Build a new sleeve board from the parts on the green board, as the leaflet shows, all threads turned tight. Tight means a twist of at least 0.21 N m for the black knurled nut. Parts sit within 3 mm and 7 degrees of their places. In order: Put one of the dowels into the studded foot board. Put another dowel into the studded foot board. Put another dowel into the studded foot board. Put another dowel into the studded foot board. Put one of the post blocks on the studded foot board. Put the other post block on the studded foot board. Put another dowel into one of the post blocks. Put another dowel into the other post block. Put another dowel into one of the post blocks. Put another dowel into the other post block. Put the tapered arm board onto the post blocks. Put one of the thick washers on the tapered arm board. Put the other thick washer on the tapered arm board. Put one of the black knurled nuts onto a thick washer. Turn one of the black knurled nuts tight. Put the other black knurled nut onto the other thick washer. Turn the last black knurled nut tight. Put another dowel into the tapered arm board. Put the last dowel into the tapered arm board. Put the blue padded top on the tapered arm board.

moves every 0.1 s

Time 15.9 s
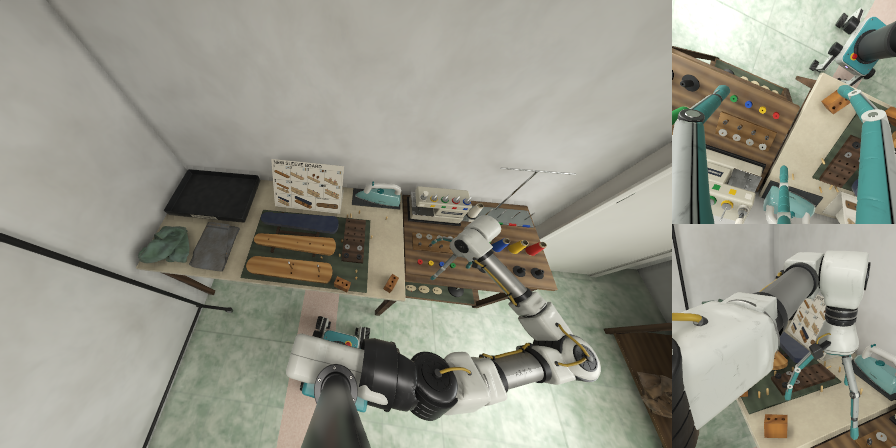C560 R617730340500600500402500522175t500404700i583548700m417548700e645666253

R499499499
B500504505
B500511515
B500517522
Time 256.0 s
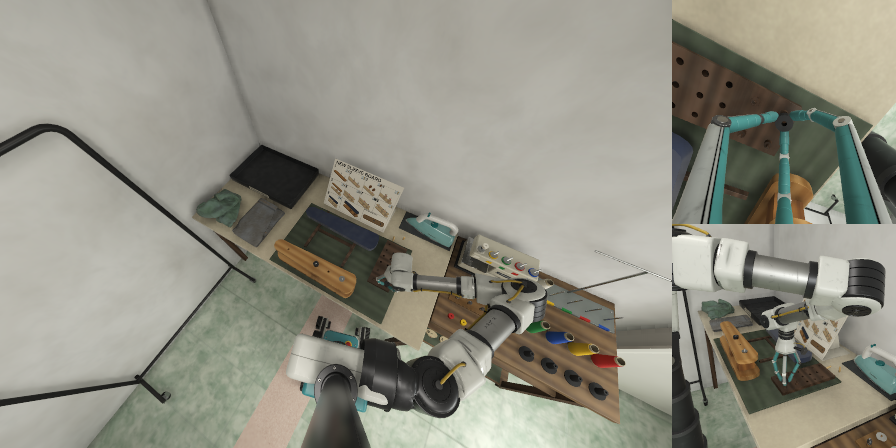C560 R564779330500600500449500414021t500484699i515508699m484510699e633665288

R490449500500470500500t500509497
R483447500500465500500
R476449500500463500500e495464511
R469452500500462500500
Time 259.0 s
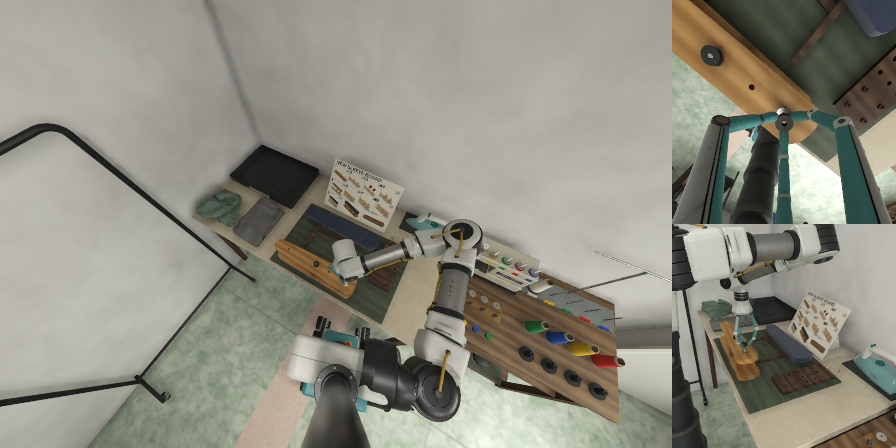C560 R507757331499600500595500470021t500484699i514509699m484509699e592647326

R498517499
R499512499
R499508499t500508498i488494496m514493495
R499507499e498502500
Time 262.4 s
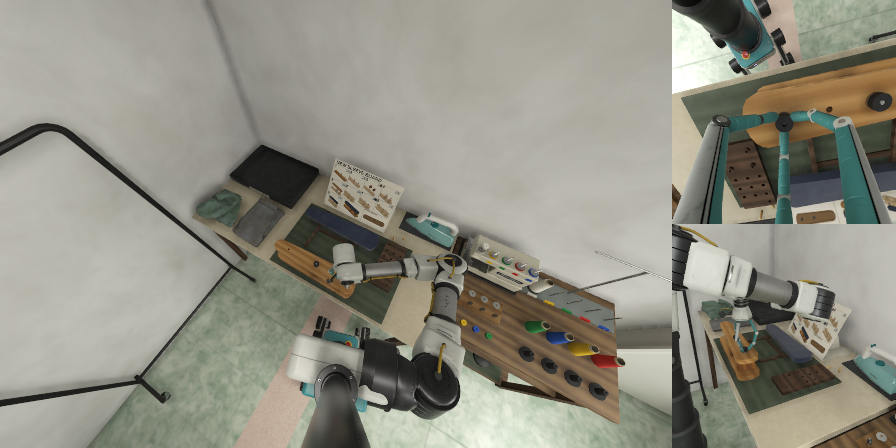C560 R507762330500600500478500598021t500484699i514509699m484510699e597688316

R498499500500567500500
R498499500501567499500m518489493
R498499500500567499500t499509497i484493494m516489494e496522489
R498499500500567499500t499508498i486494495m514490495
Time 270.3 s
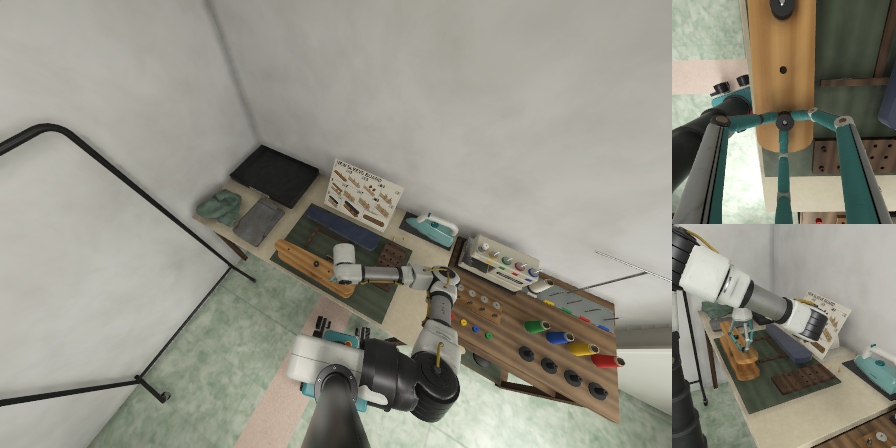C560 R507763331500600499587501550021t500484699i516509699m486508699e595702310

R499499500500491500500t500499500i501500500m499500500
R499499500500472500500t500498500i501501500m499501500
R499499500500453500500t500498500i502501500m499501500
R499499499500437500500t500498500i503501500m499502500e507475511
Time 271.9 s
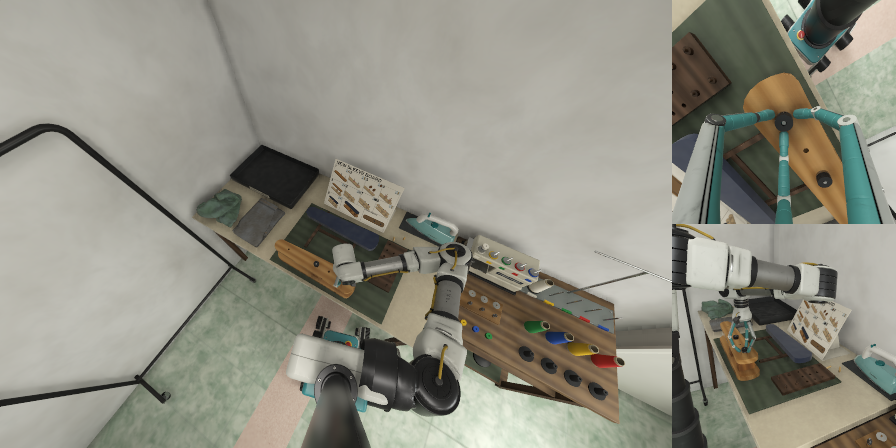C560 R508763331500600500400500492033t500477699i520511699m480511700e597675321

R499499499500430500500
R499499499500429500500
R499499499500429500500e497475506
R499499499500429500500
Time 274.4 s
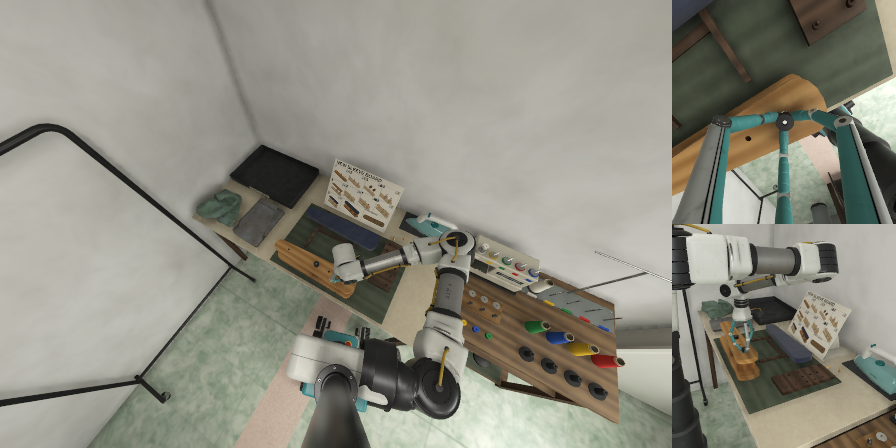C560 R508763331500600500491500400021t500484699i516509699m486508699e594662324

R499499498500570500500
R499499498500570500500
R499499498500570500500
R499499498500570500500
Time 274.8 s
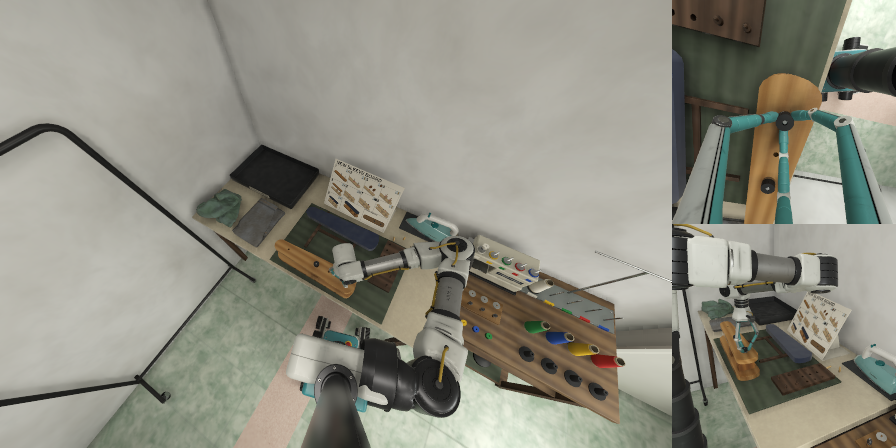C560 R508763331500600500421500438021t500484699i516509699m486508699e596669322

R498499498500570500500e505520493
R498499498500570500500i480487491m519490492
R498499498500570500500
R498499498500570500500
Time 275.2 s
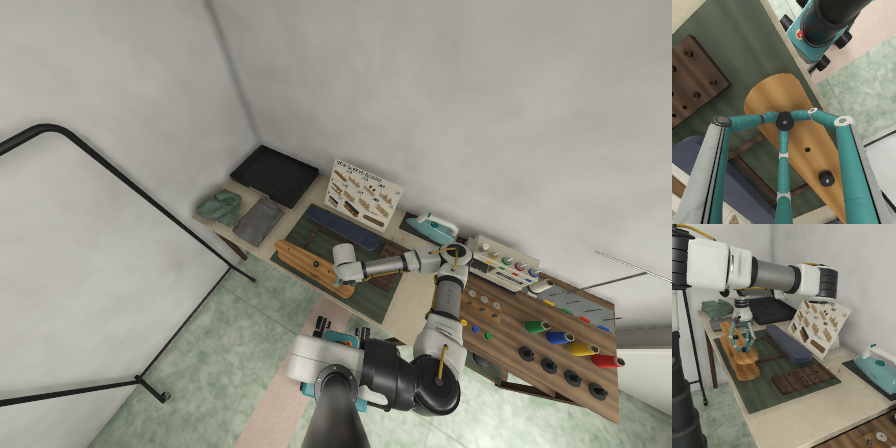C560 R508763331500600500401500515021t500484699i516509699m486508699e597676320

R497499498500570500500
R497499498500570500500
R497499499500570500500e501522491
R497499499500570500500
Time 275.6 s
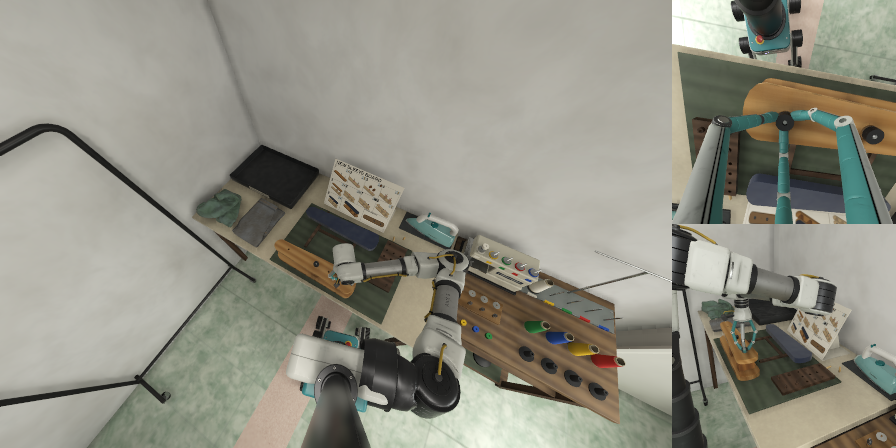C560 R508763331500600500442500582021t500484699i516509699m486508699e597685317

R497498499500570500500
R497498499501570500500
R497499500501570500500e499523489
R498498500501570500500
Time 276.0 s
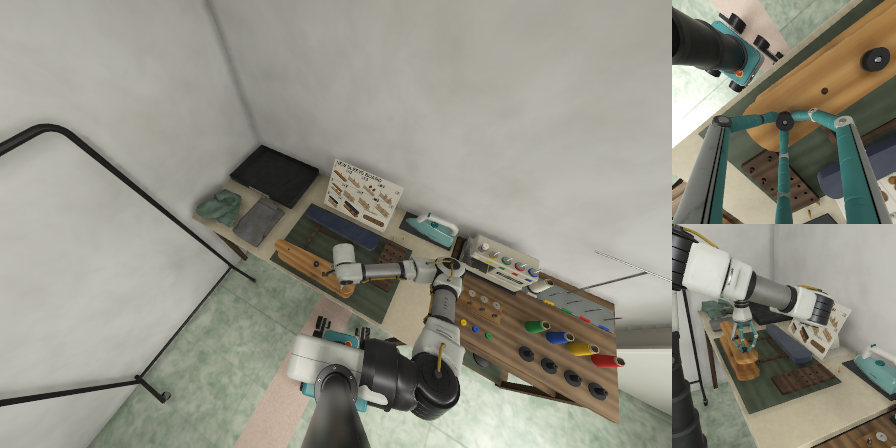C560 R507763331500600500520500598021t500485699i516509699m486508699e597693314

R498498500501570500500
R498498500500567500500
R498499500500548500500
hold
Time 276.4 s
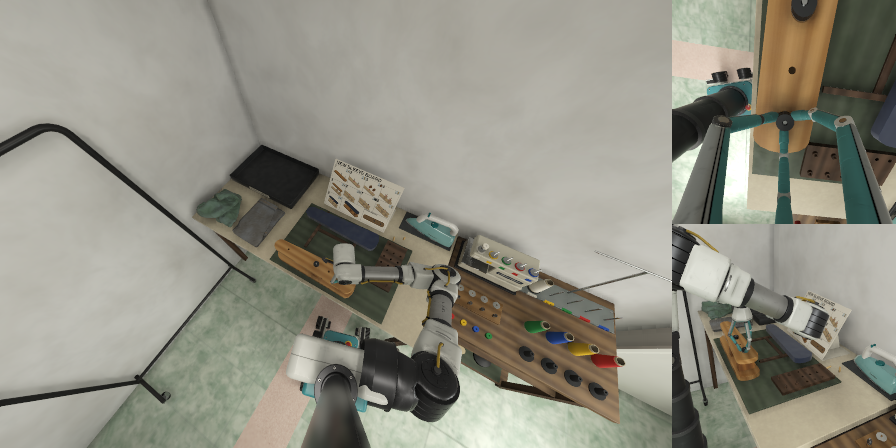C560 R507763331500600499581501558021t500484699i516509699m486508699e596701310

Ri480486491
hold
hold
R499499500501498499500t500513496i484489494m514493495
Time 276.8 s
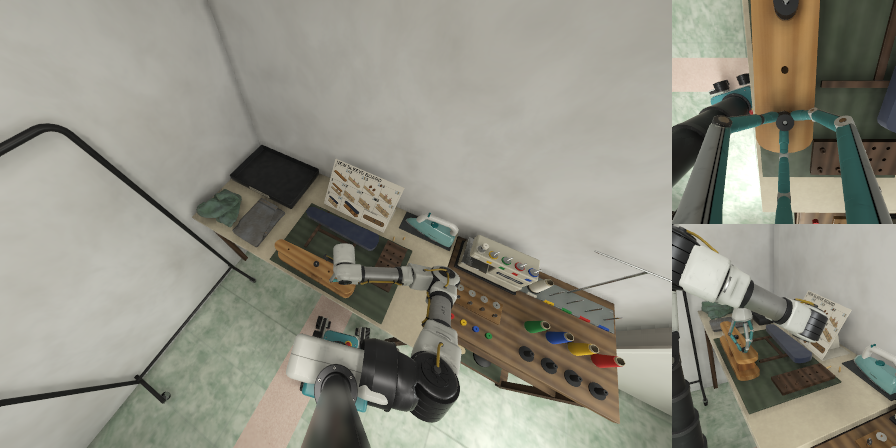C560 R507763331500600499586501552021t500484699i516509699m486508699e595702310

R499499500500493499500t500504499i495496499m505497499
R499499500500474500500t500499500i501500500m499500500e505486506
R499499500500453500500t500499500i501501500m499501500
R499499500500437500500t500498500i502500500m499502500
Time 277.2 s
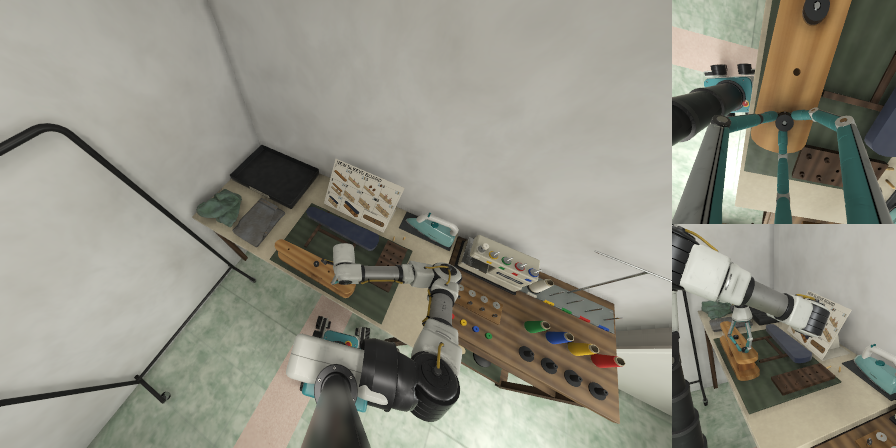C560 R508763331500600500564500577025t500482700i517510700m483508700e596698311

R499500500500430500500t500498500i502501500
R499500499500429500500t500495500i504502500m497503500e506472511
R499499499500428500500t500495500i503502500
R499499499500429500500i501501500
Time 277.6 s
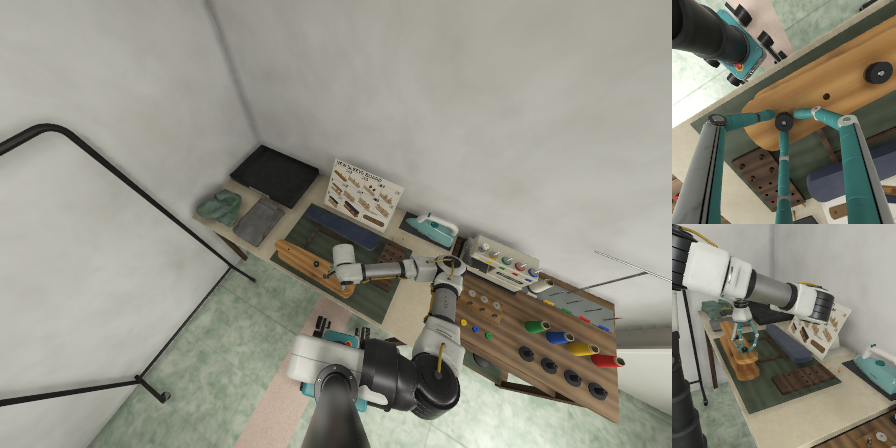C560 R508763331500600500487500599034t500477700i521512700m480512700e597690315

R499499499499429500500t500499500
R499499499499429500500
R499499499500428500500
R498499500500428500500e502475508
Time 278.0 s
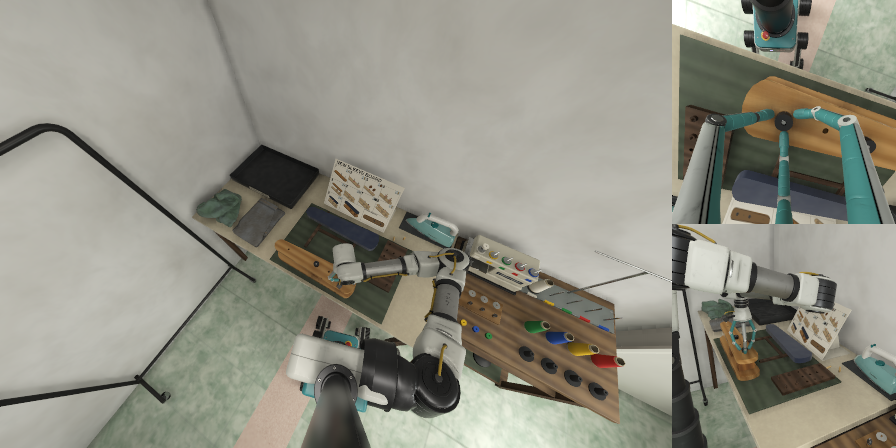C560 R508763331500600500418500557034t500476700i520512700m480512700e598682318

R499499499500428500500
R499499499500429500500
R499499499500429500500
R499499499500429500500e497475507
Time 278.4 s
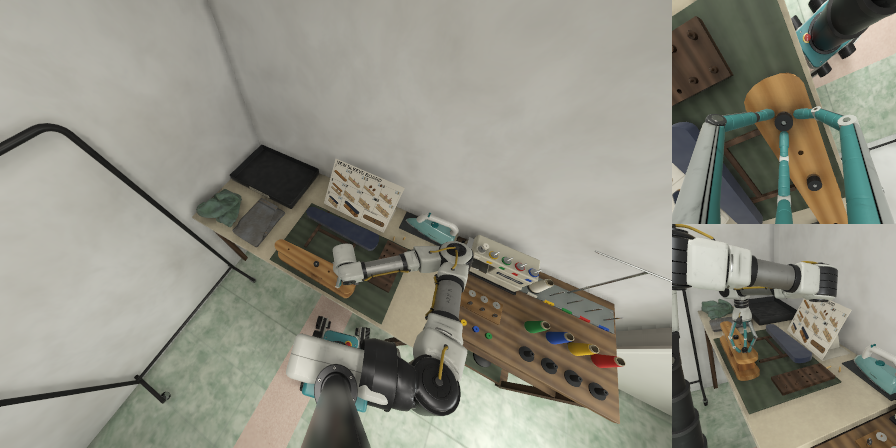C560 R508763331500600500402500478034t500476700i520512700m480512700e597674321

R499499499500428499500
R498499499500428499500
R498499499500428500500
R499499499500429500500
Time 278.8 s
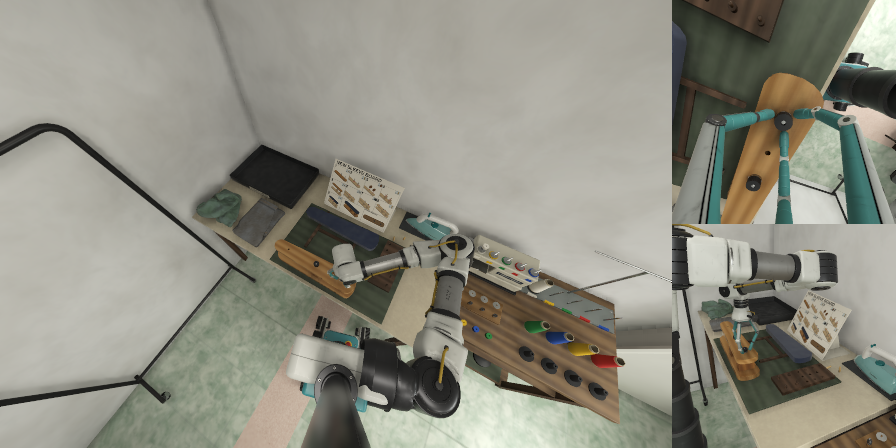C560 R508763331500600500451500413034t500476700i520512700m480512700e595666324

R499499500500429500500
R499500499500429500500
R499499500500428500500
R499499499500428500500e495475504
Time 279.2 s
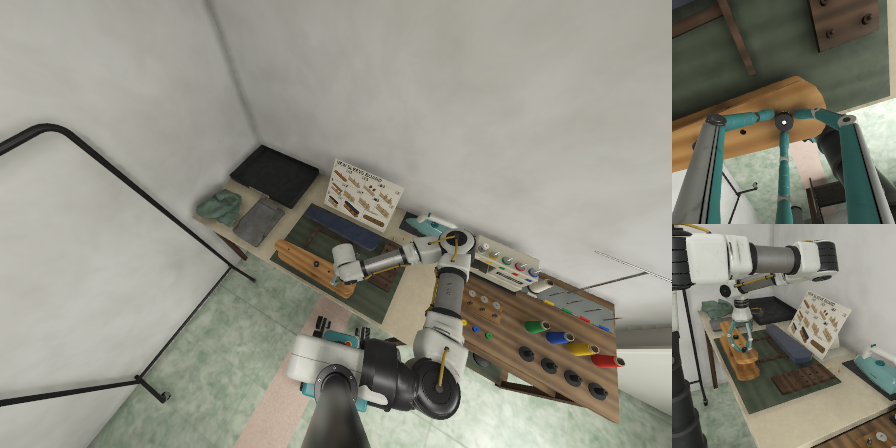C560 R507763331500600500531500405034t500476700i520512700m480512700e593660325

R499499499500432500500
R499499499500452500500
R499499499500474500500
hold
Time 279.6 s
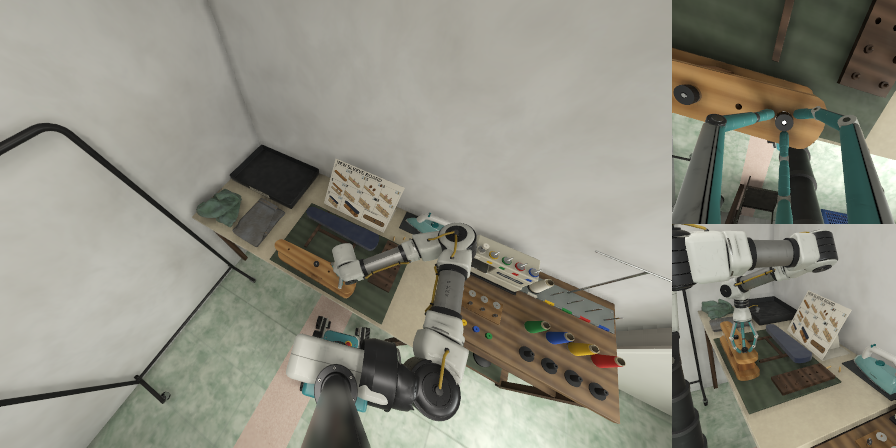C560 R508763331500600500574500433034t500476700i520512700m480512700e591653326

hold
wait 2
R499499499500501500500t500506500i495497500m505497500
R499499499500502500500
R499499499500505500500t500506500
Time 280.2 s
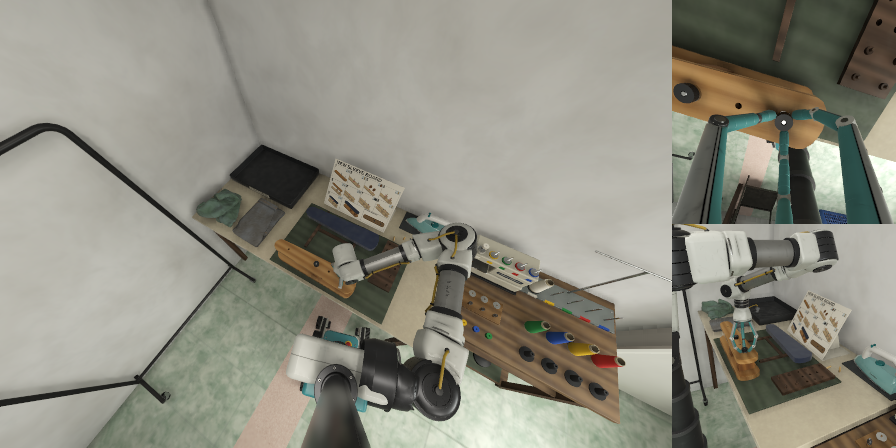C560 R508763331499600500574500433026t500481700i517510700m483510700e592653326

R499499499500510499500t500502500i495497500m505497500
R499499499500528499500t500505498i495497498m505497498
R499500499500548500500t500511496i488493495m512492495
R499500500500563500500t500517494i480490492m519488492
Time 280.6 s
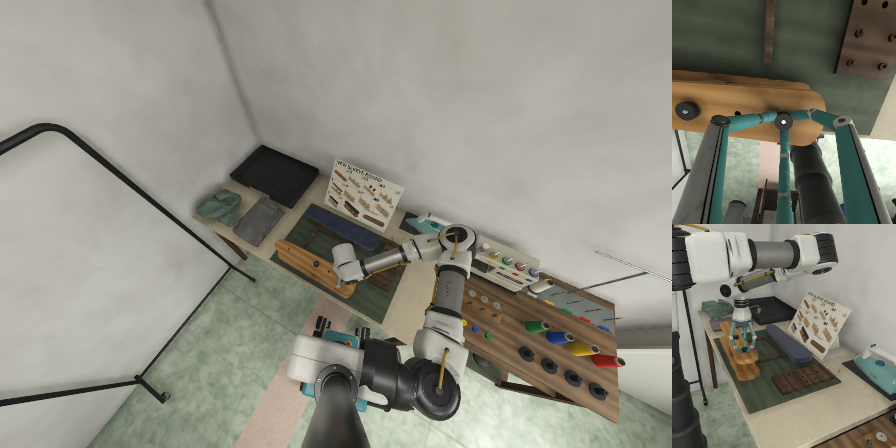C560 R508763331500600500554500416023t500482699i516508699m485509700e592655326

R499499500500569500500t500518494i479489491m520487491
R499499499500570499500
R499499499500571499500m519486491
R499499499500571500500
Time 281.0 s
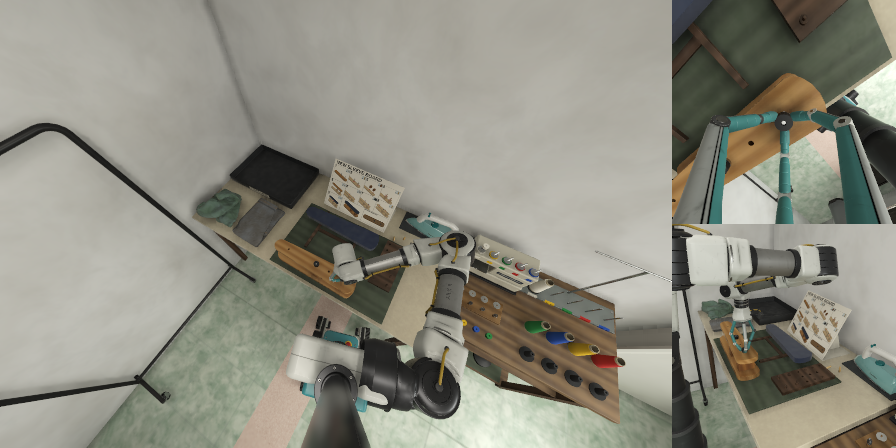C560 R508763331500600500477500403021t500483699i514509699m486509699e595663324

R499499499501571500500
R499499499501571500500e507520493
R499498499500571499500
R499498499500571500500
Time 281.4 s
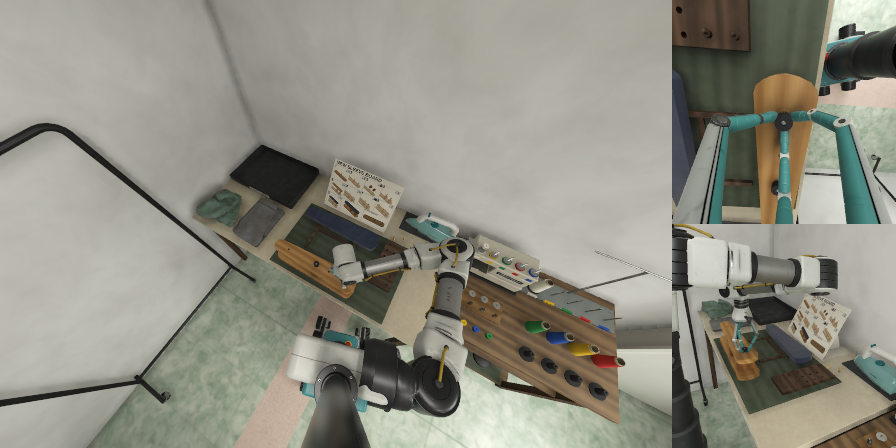C560 R508763331500600500413500451021t500483699i514509699m486509699e597670322

R499499499500571500500
R500498499500571500500e504520492
R499498499500571500500
R499498499500571500500i481487492m519485491
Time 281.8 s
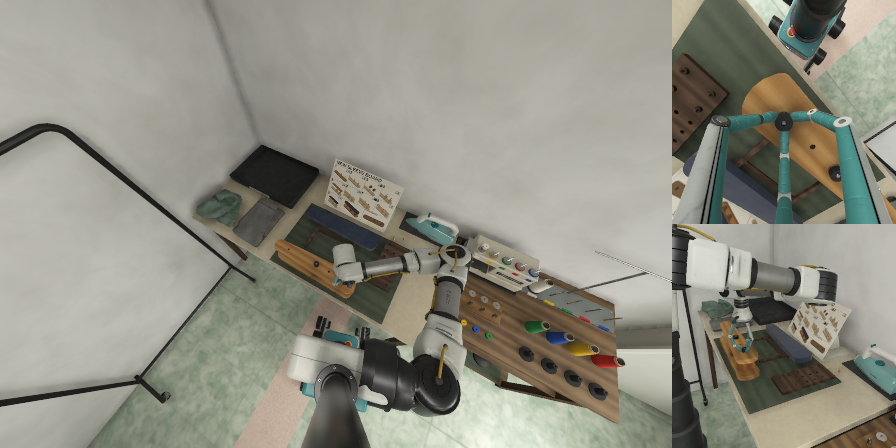C560 R508763331500600500405500531021t500483699i514509699m486509699e598678320

R499498499500571500500
R499498499500571500500
R499498499500571500500e501523490
R499498499500571499500
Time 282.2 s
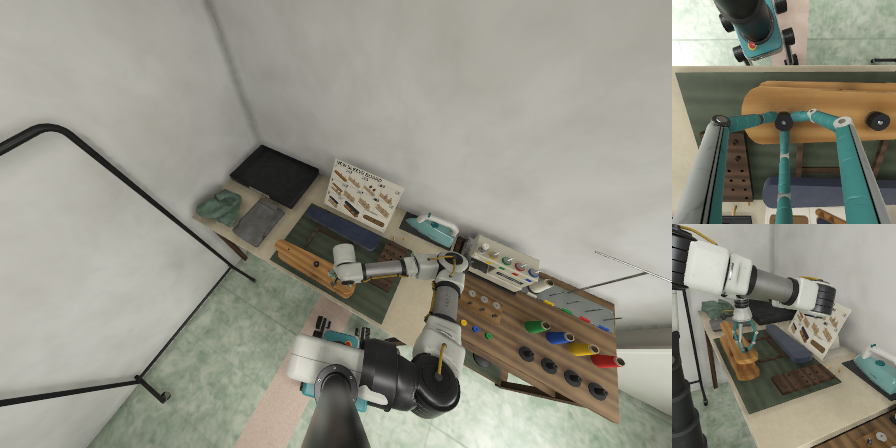C560 R508763331500600500458500591021t500483699i514509699m486509699e598686316

R499498498500571499500
R499498498500571500500e499523489
R499498498501571500500
R499498498501571500500
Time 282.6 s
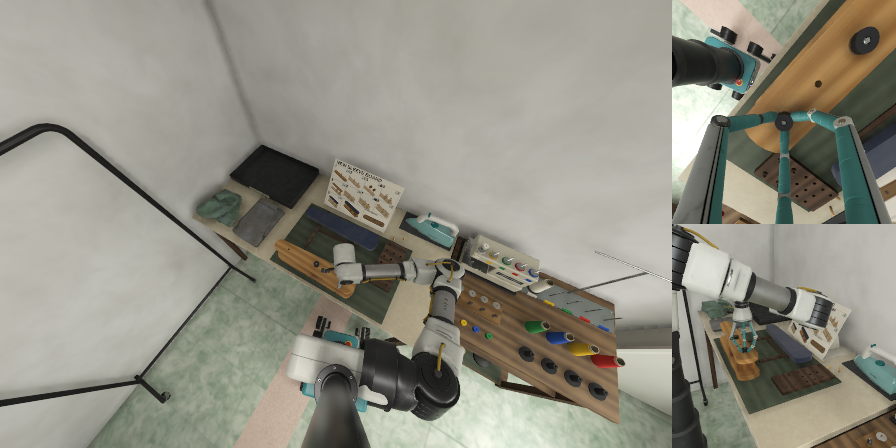C560 R508763331500600500538500593021t500483699i514509699m486509699e597694313

R499498498500567500500
R498498499500548500500e497516492
R498498499500526500500m518484492
hold
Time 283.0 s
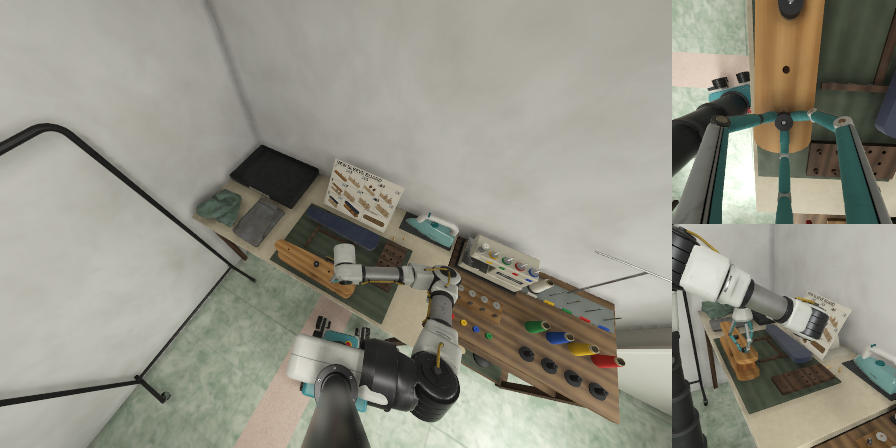C560 R508763331500600500584500554021t500483699i514509699m486509699e596701310

hold
hold
hold
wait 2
R499499499500498500500t500510497i488492496m511490496
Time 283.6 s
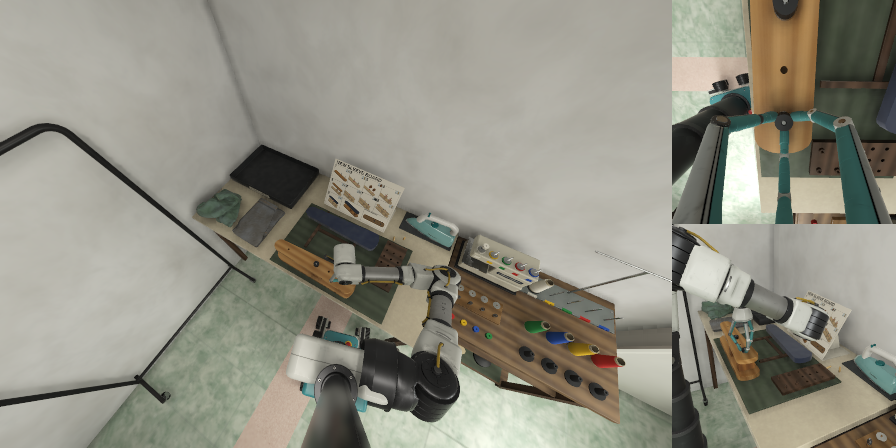C560 R508763331500600500585500552021t500483699i514509699m486509699e596701310

R499499499500493500500t500502499i498499499m502498499
R499499499500474499500t500499500i501500500m499500500
R499499499500455499500t500499500i501500500m499501500
R499499499500440500500t500498500i502500500m499501500e506476510
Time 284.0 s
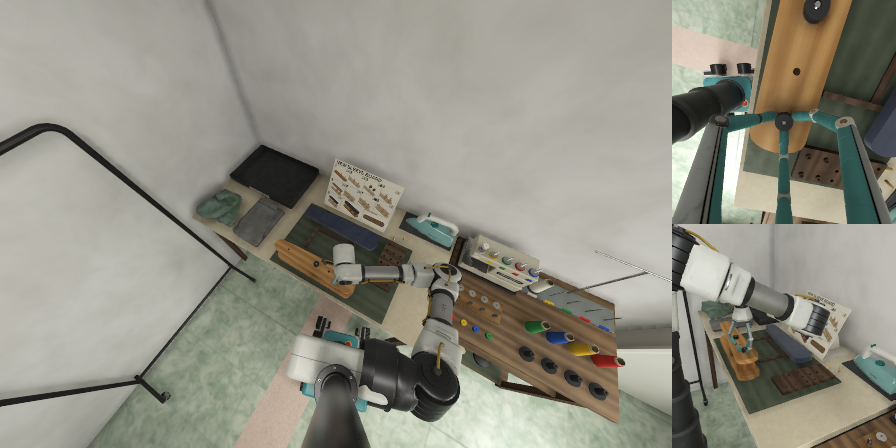C560 R508763331500600500570500571025t500481699i516511699m484509700e596698311

R499499499500434500500t500497500i502500500m498502500
R499499499500433500500t500496500i503501500m497502500
R499499499500432500500t500498500
R498499499500432500500t500499500i502501500m498501500e503474510
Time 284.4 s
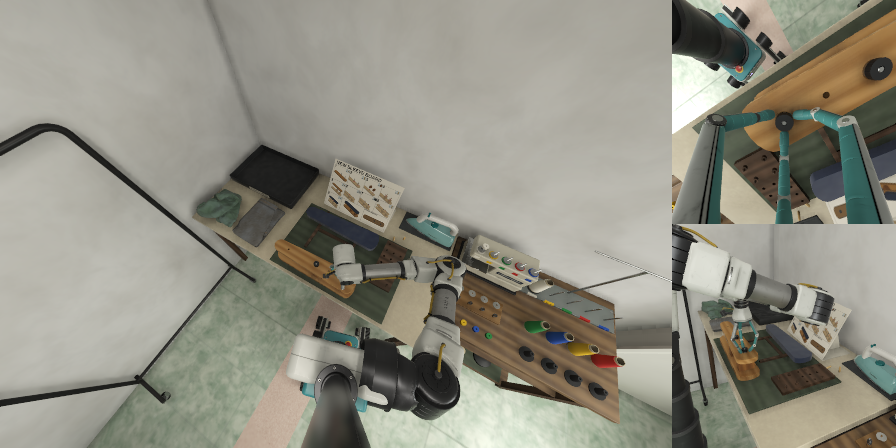C560 R508763331500600500491500600032t500477699i519512700m481512700e597690315

R499499500500432500500
R499499500500432500500t500499500i501500500
R499500499499432500500
R499499499500432500500
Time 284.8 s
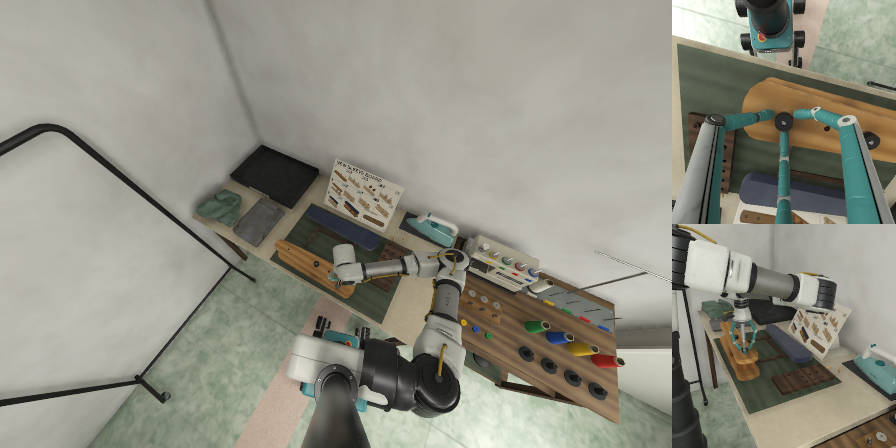C560 R508763331500600500423500564034t500477699i520512700m480512700e598682318

R499499499500432500500
R499499499500432500500e499475508
R499499500500432499500
R499499500500432499500
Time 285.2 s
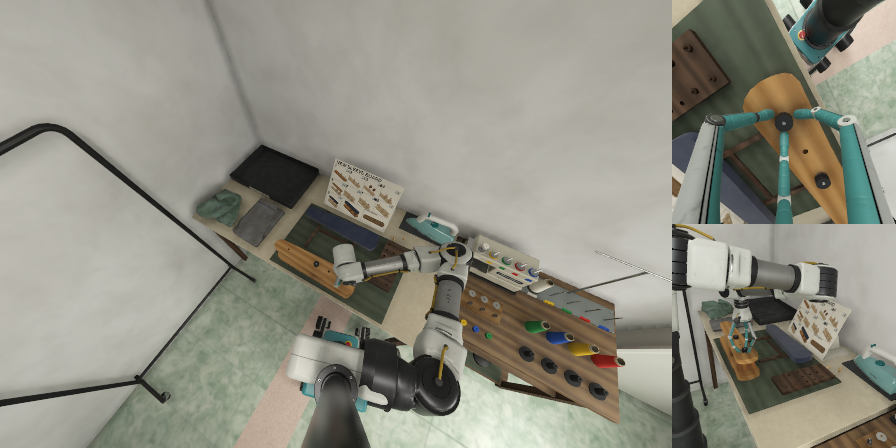C560 R508763331500600500401500490034t500477699i520512700m480512700e597674321

R499499499500433500500
R499499499500433500500
R499499499500432500500
R499499499500432500500
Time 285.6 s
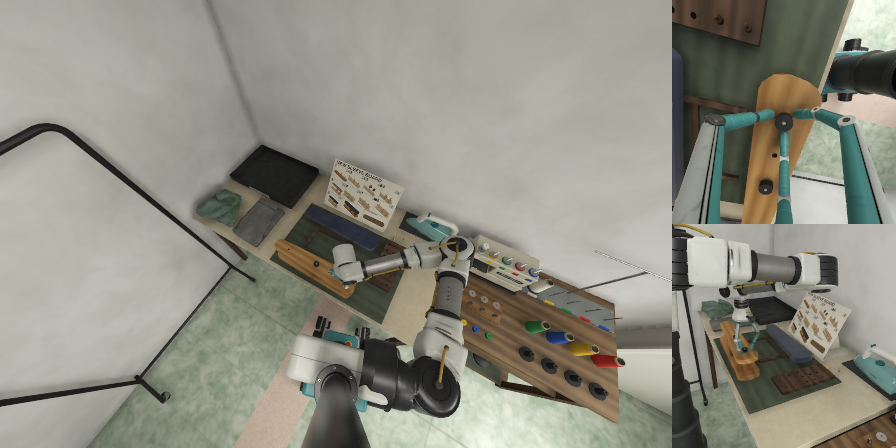C560 R508763331500600500437500422034t500477699i520512700m480512700e596668323

R499499499500432500500e495477505
R499499499500432500500
R499499499500432500500
R498499499500432500500
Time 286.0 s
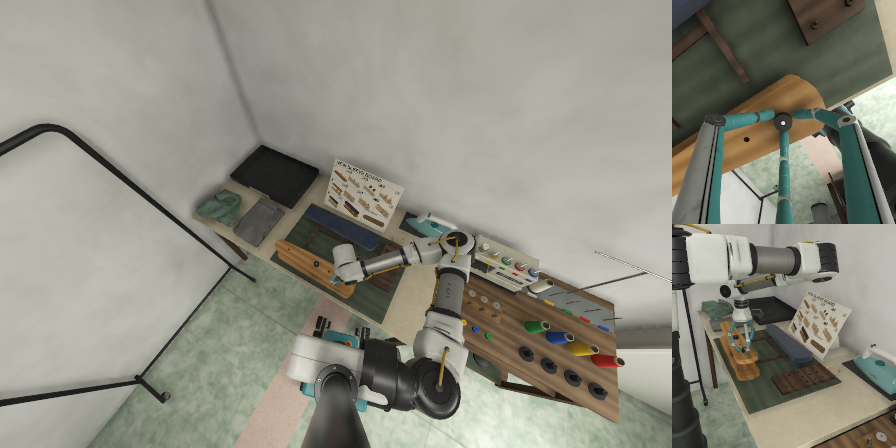C560 R508763331499600500511500401034t500477699i520512700m480512700e594660325

R498499500500432500500
R499499500500432500500
R499499500500436500500
R499499499500454500500
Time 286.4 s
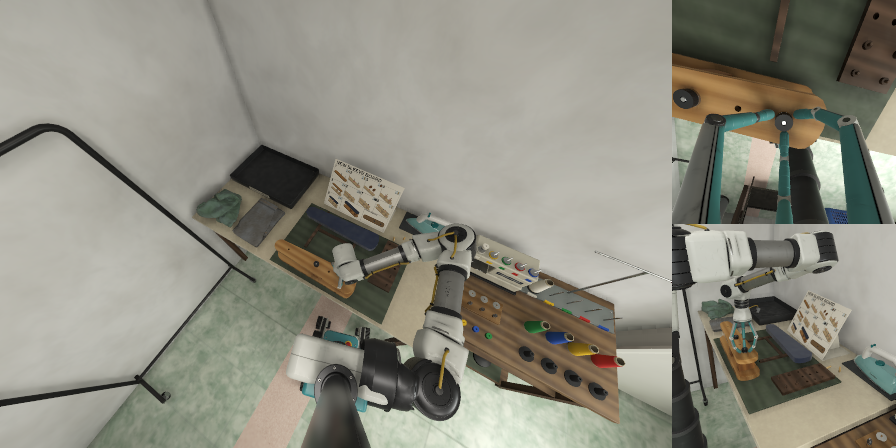C560 R508763331500600500576500436034t500477699i520512700m480512700e592654326

hold
R499499499500491500500
hold
hold
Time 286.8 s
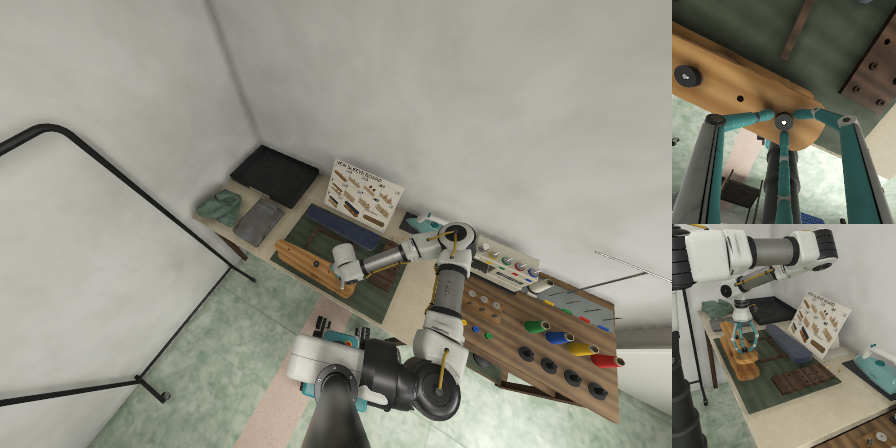C560 R508763331500600500585500447034t500477699i520512700m480512700e591653327

hold
R499499499500502500500t500505500i496497500m504497500
R499500499500503500500t500510500
R499500499500505499500t500504500i496497500m504497500
R499500499500509499500t500499500i495497500m505497500
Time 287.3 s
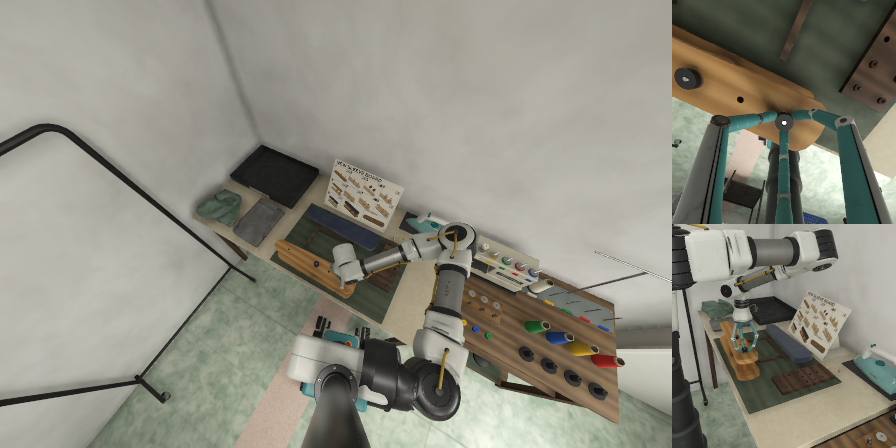C560 R508763331499600500583500444025t500482700i517510700m484509700e591653326

R500499499500527499500t500502499i498499499m501499499
R499499499500546500500t500510498i492496497m508495497
R499499499501560500500t500516495i483492493m516491493e508514496
R499499499501565500500t500518494i478489491m521487491
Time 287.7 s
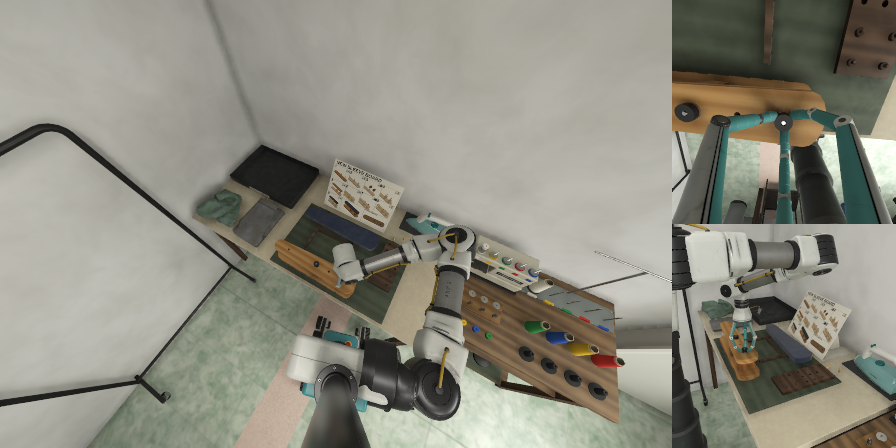C560 R508763331500600500552500415022t500483699i516508699m485510699e592656326

R499499498500566500500t500514495i481491493m518488493
R499499498500567500500t500511497i485494495m514489494
R499499499500568500500i484494495m515489494
R499499499500568500500t500514496i481493494m517488493
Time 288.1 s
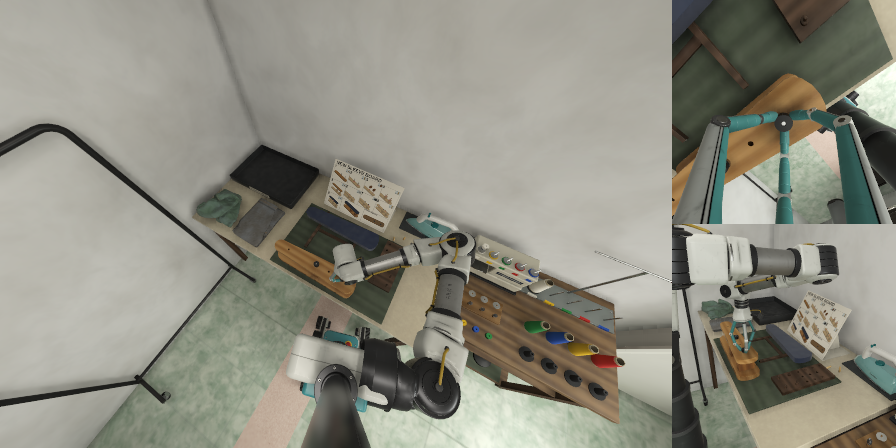C560 R508763331500600500478500402021t500483699i515507699m486509699e595663324

R499499499500568500500t500512496i483495495m515489494
R499499499500567500500i485495495m514490494e505519494
R499499499500567499500
R498499499500567499500t500511497m515489494
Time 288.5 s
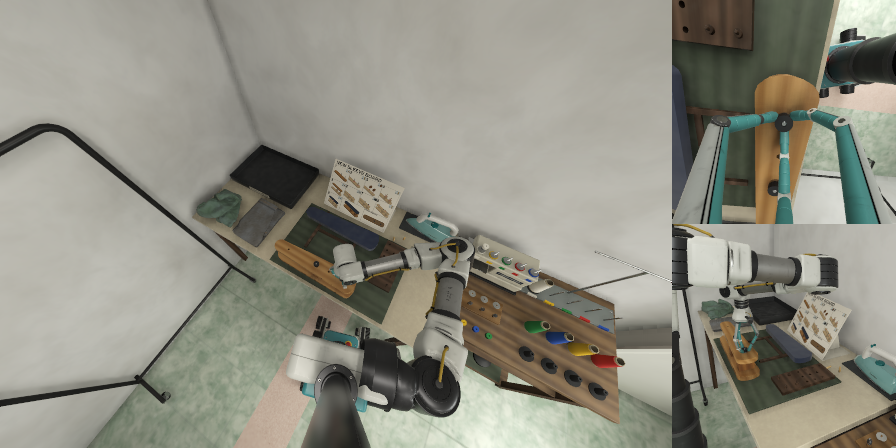C560 R508763331500600500416500446021t500484699i515508699m485510699e596670322

R498499499500568500500
R499499499500568500500
R499499499500568500500e504520492
R499499500500567499500i485495495
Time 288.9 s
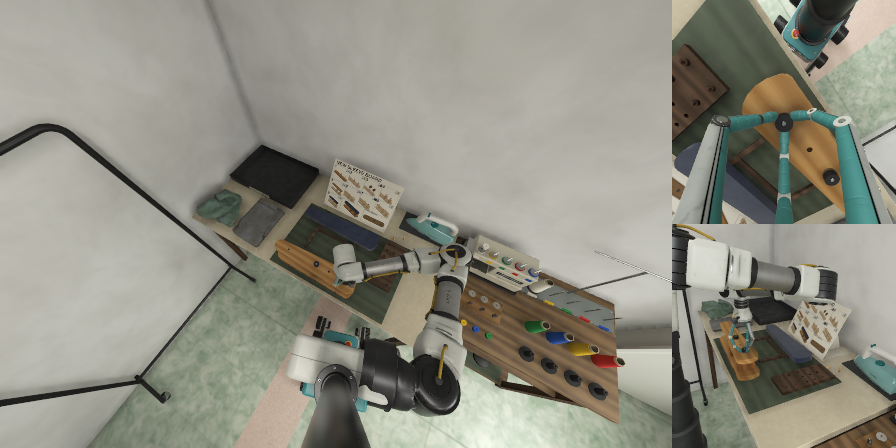C560 R508763330500600500402500522021t500484699i515508699m485510699e597677320

R499499500500567499500
R499499500501567500500
R500499500501568500500
R500498499501568500500t500512496i483495494m517489493e502521490
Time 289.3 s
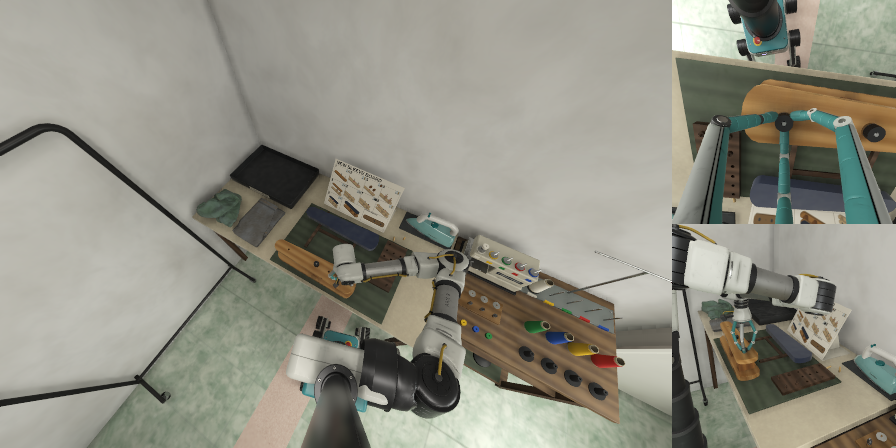C560 R508764331500600500446500584021t500484699i515509699m485510699e598685317

R499499500500568500500
R499499500500567500500t500513496i480493493m518488493
R500499500500567500500t500514495i478492492m520486492
R500498499500567499500t500513496i480493493m518487493e499522489
